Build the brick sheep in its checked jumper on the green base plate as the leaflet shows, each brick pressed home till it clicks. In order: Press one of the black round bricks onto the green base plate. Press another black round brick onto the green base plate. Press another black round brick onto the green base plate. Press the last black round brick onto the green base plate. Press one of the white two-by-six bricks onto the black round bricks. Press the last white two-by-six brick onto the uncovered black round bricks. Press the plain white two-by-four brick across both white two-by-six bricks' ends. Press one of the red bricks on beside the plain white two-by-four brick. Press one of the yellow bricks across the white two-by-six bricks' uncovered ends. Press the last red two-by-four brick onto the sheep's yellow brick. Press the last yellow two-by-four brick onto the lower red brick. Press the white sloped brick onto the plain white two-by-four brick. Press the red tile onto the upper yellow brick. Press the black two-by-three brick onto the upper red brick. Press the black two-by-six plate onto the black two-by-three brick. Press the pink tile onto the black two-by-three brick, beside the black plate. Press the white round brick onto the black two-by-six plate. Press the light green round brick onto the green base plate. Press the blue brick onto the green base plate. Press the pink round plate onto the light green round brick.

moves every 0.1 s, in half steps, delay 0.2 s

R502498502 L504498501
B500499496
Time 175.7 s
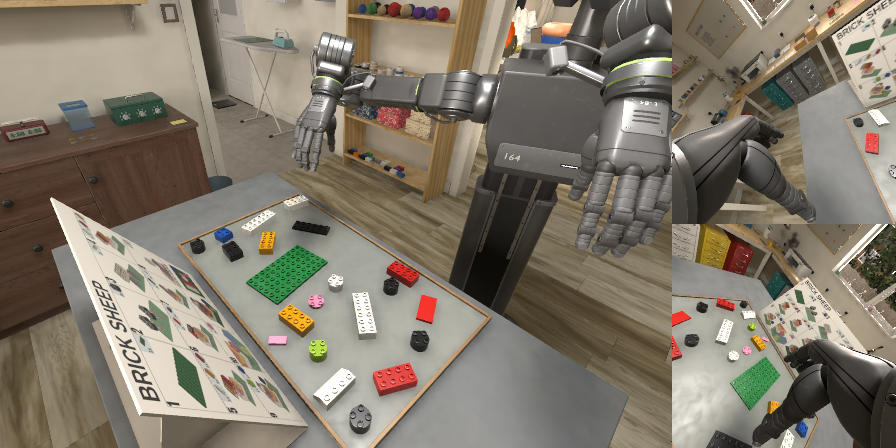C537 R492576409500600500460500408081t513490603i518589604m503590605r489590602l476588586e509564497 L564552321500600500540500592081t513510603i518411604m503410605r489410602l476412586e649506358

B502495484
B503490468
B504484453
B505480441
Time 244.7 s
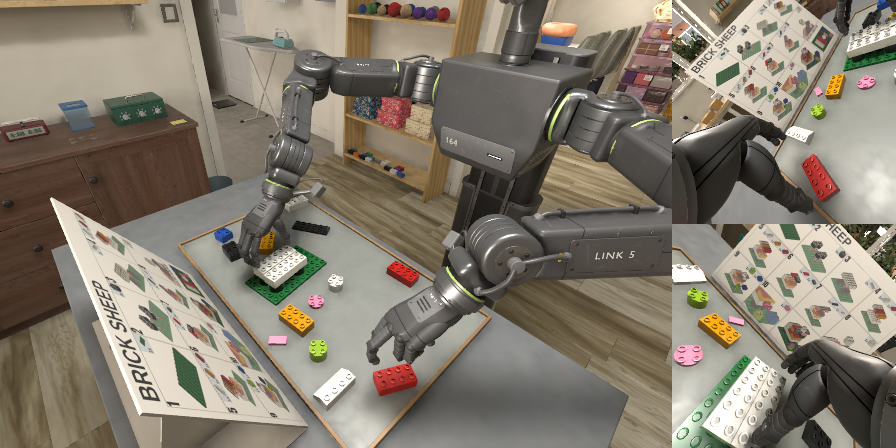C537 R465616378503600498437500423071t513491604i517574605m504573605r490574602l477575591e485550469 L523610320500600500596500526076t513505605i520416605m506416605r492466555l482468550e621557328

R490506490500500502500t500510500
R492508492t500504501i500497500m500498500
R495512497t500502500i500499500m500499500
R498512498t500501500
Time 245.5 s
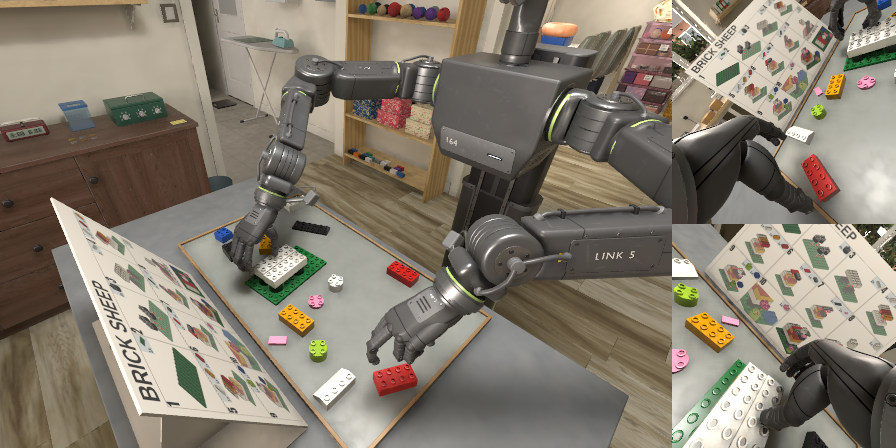C537 R462619375502600499437500423049t513508605i517569605m504570605r490572602l477573592e486552466 L523610320500600500596500526076t513505605i520416605m506416605r492466555l482468550e621557328

R500526502i500501500
R500532500t500501500
R498536500
R498534500
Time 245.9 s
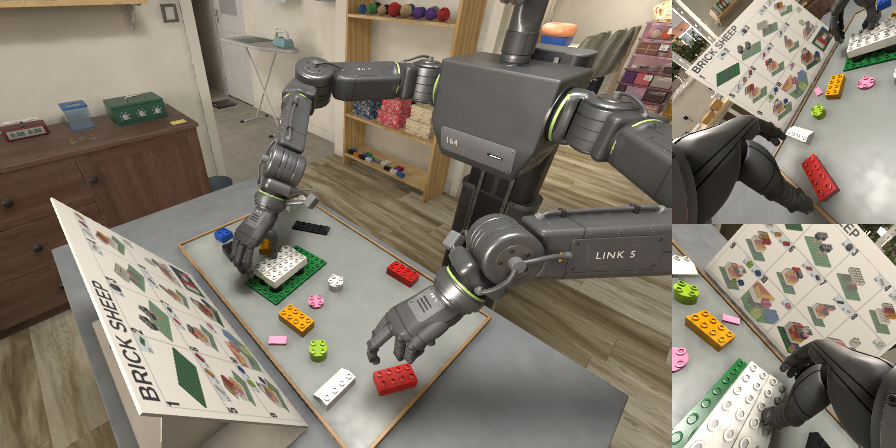C537 R462620375502600499437500423051t512507604i517570605m503570605r490572602l477573592e486554465 L524609320500600500596500526076t513505605i520416605m506416605r492466555l482468550e621557328

R498534502
R499530504t502503501
R499518506
R502504508t503503501e498494511
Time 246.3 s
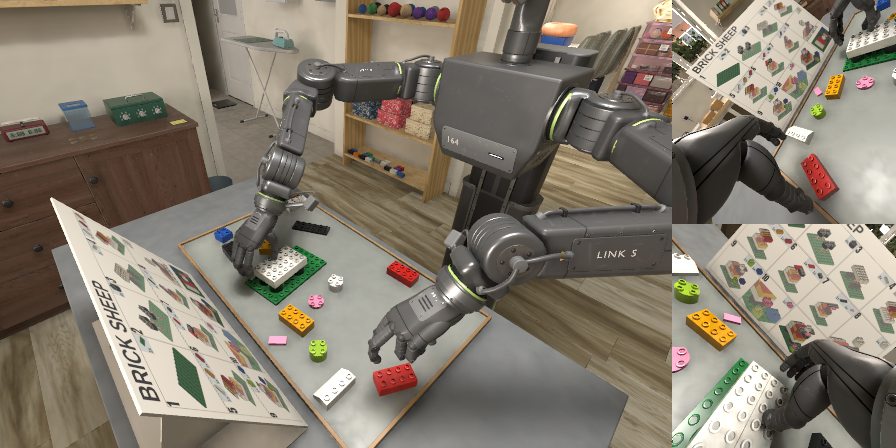C537 R462621375503600500437502423052t511506604i517570605m503570605r490572602l477573592e486554464 L524609321500600500597500526076t513505605i520416605m506416605r492466555l482468550e620557328

R502486510t503503501e497484515
R505470511t503503501e497474515
R504462509e497478515
R506460509t501500500
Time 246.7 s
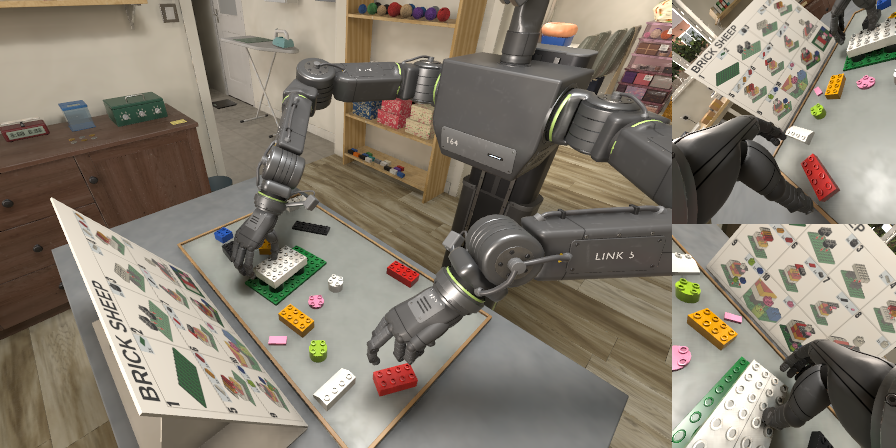C537 R462620375503600500437502423049t513509605i517570605m503570605r490572602l477573592e486553466 L523610320500600500596500526076t513505605i520416605m506416605r492466555l482468550e621558328

R508472506t499498500
hold
hold
hold
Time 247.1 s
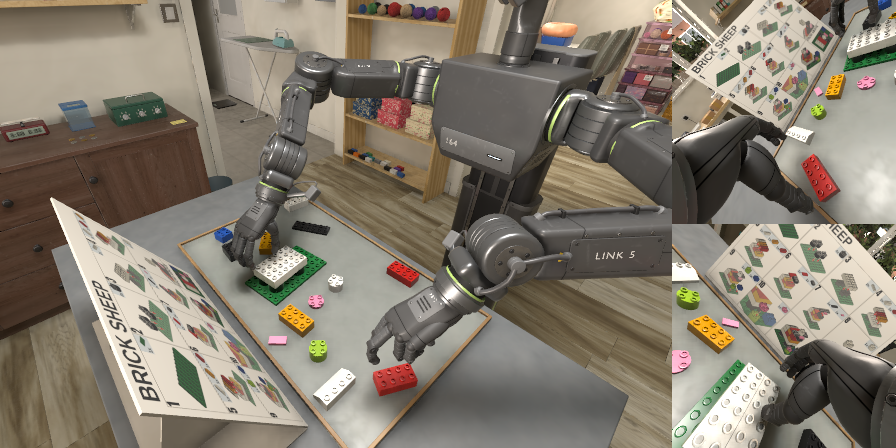C537 R463615376502600499437500423049t513509605i517570605m503570605r490572602l477573592e485550468 L524609320500600500596500526076t513505605i520416605m506416605r492466555l482468550e621557328

R500498502
hold
hold
Rt500498500i501503501m501501500r500498500
Rt500492500i501509501m501506501r500487496l500495501
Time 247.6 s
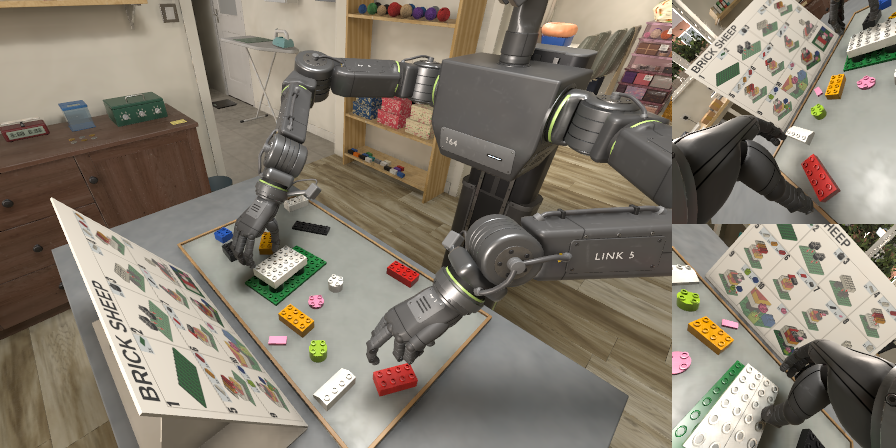C537 R463615376502600499437500423050t513508605i517570605m503570605r490572602l477573592e485550468 L523610320500600500596500526076t513505605i520416605m506416605r492466555l482468550e621557328

Rt500487499i502512500m501513500r501471483l503476496
Rt500486499i502514498m502516500r502465464l506460477
Rt500489498m502513499r501478461l505468461
Rt500493499i501506499r501492473l502486466
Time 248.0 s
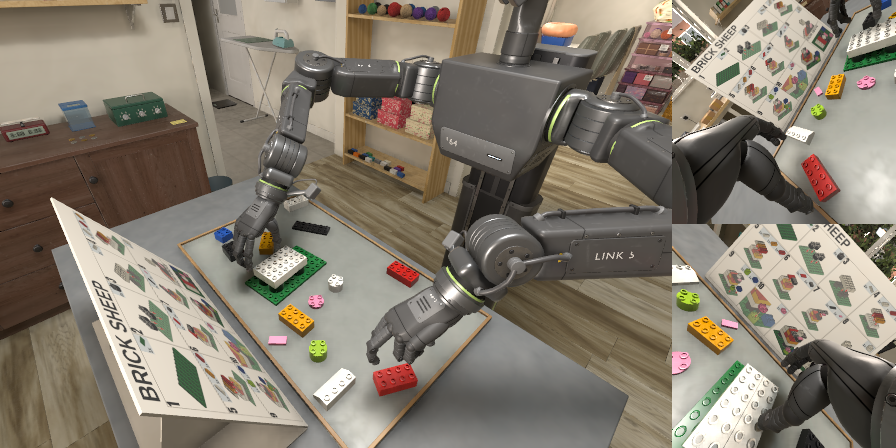C537 R462615376502600499437500423074t513496605i519583606m504582606r491542584l480546586e485550468 L523610320500600500596500526076t513505605i520416605m506416605r492466555l482468550e621557328

Rl500499482
Rm500501500r500500496l500501494
R501496504r500500498l500501497
R503484512l500500498
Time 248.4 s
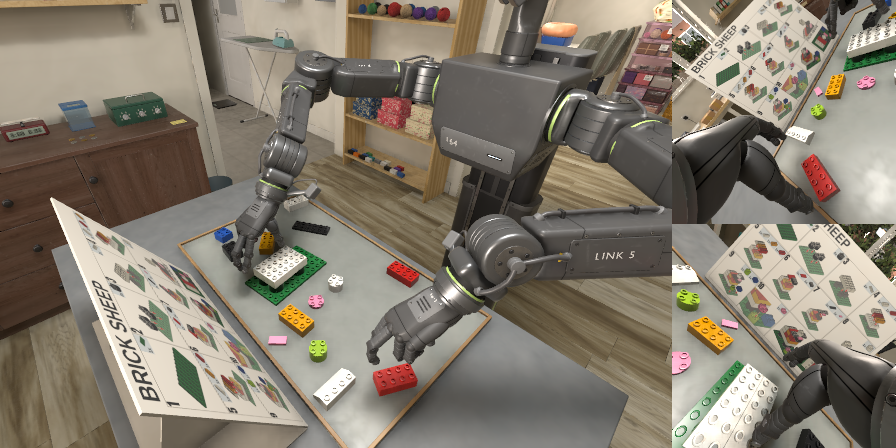C537 R463615376502600499437500423081t513490603i520588605m506590605r491534556l482532552e485550468 L523610320500600500596500526076t513505605i520416605m506416605r492466555l482468550e621557328

R504470526500498500500t500507501i500497501m500497500l500500499
R509468549500484500500t500513501i500492500m500491500
R512474573500470500500t500515501i500488500m500488500
R512488592500456500500t500513500i500490499m500488500
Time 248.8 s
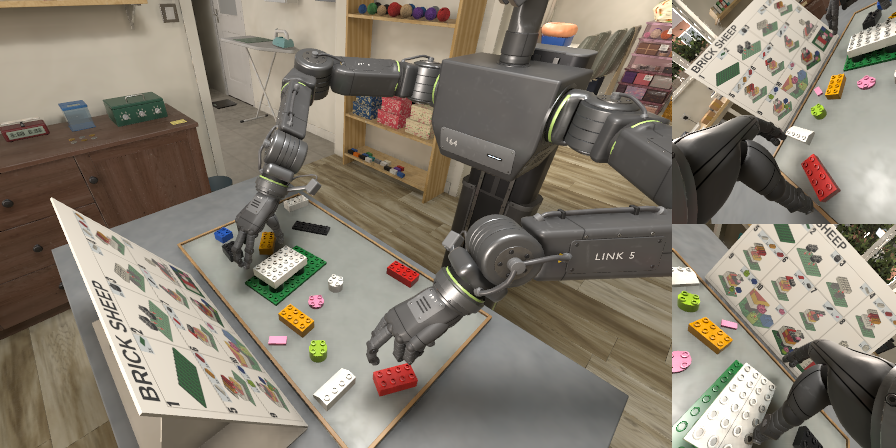C537 R463612380502600499440500420071t513499604i520581606m506584605r491534556l482533550e485548471 L523610320500600500596500526076t513505605i520416605m506416605r492466555l482468550e621557328

R514498599500450500500t500506500i500490500m500488500
R513508604500448500500t500506500i500494500m500490500e498506601
R515512603502446500500i500494500m500495500e503510598
R514512601502446500500t500504500i500499500m499500500
